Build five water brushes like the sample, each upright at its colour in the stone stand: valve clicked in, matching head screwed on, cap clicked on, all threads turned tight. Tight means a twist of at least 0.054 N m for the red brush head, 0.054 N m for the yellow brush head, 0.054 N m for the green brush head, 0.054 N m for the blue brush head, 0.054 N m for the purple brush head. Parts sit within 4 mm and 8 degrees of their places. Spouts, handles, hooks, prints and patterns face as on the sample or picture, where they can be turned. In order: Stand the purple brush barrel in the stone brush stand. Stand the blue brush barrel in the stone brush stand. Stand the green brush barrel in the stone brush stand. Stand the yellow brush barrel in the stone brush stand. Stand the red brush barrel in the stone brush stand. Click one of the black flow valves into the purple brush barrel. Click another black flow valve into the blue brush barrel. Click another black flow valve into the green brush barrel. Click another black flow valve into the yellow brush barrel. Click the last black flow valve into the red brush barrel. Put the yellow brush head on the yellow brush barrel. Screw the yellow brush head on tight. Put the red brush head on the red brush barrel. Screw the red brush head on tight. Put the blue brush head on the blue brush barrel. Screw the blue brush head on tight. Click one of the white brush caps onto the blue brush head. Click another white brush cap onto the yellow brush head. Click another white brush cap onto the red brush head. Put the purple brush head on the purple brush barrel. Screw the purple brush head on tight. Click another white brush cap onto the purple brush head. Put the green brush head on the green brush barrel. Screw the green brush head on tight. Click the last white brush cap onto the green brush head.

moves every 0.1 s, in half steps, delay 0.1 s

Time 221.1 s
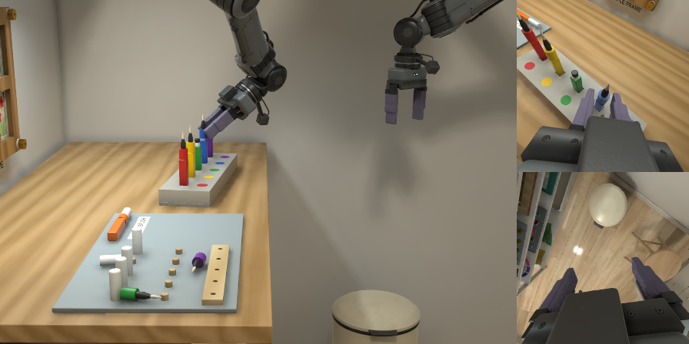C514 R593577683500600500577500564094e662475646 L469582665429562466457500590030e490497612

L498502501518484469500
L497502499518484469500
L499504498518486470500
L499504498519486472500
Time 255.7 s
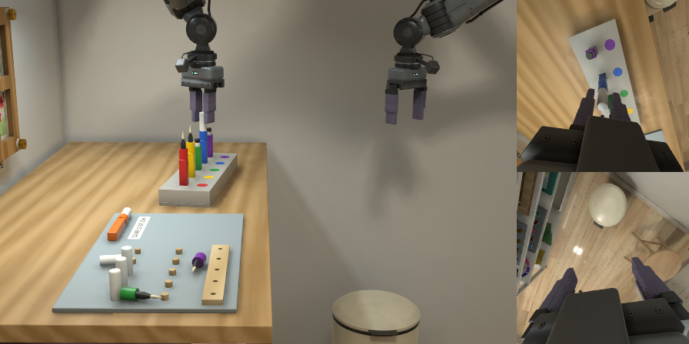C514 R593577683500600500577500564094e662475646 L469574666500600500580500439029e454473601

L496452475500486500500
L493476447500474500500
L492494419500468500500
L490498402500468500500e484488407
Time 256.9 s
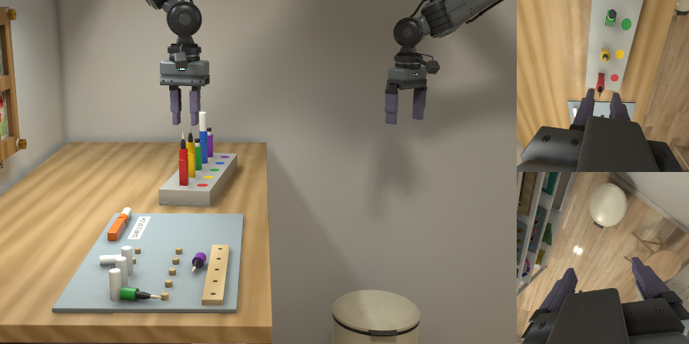C514 R593577683500600500577500564094e662475646 L463567614500600500599500486029e450460551

L489514395500478500500
L489514395500478500500
L489514395500478500500
L487514396500478500500
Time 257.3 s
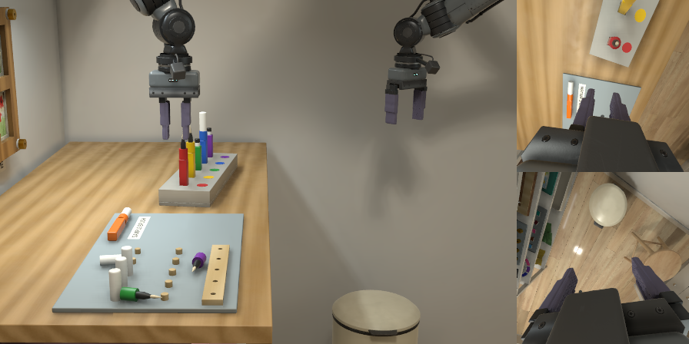C514 R593577683500600500577500564094e662475646 L461570594500600500600500501029e456451534

L487514396500478500500
L489516395500478500500
L489516395500478500500
L489518395502478499500
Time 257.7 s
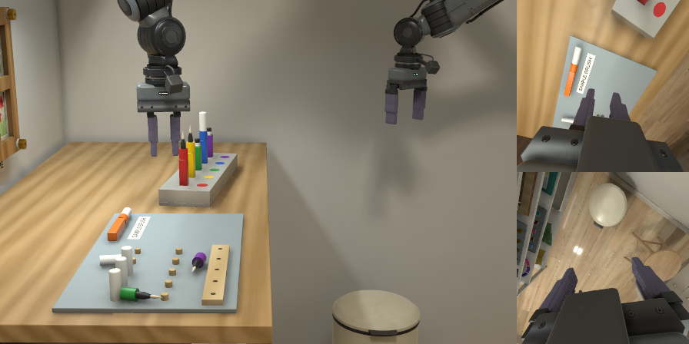C514 R593577683500600500577500564094e662475646 L458574568500600500598500520029e460442524

L489518395500478500500
L487520396501478502500
L488522398500478500500
L490522397500476500500
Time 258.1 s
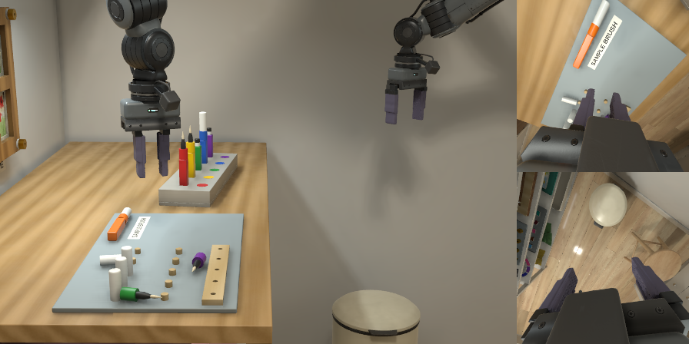C514 R593577683500600500577500564094e662475646 L455578545500600500593500536029e463437520

L489524400500474500500
L488528398500474500500
L490534402500472500500
L491538408500470500500
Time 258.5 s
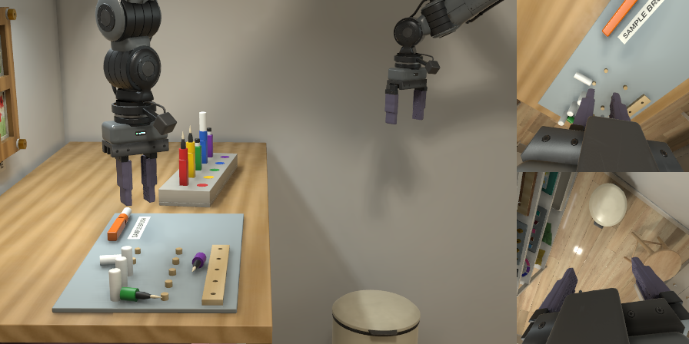C514 R593577683500600500577500564094e662475646 L453583522500600500584500553029e465439519

L494538436498474501500e502544513
L497532463498478501500e500538513
L495518487501488502500
hold
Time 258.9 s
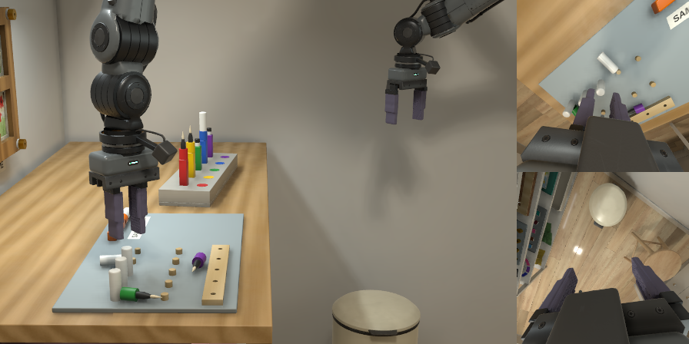C514 R593577683500600500577500564094e662475646 L451591508500600500572500569029e465448522

L499500498
hold
hold
hold
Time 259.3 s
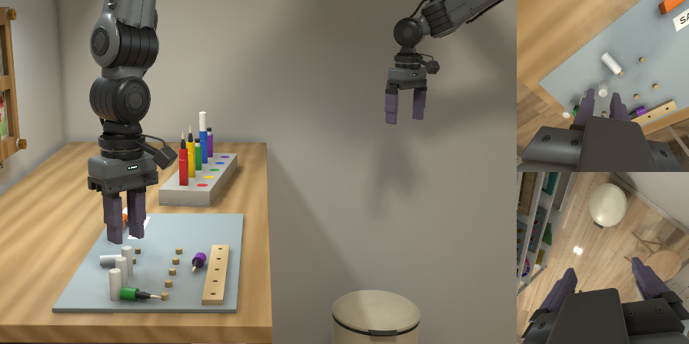C514 R593577683500600500577500564094e662475646 L451592507499600500571500570029e466449522

L500520500499498498500
L500538500
L503536505
L501524502498500501500
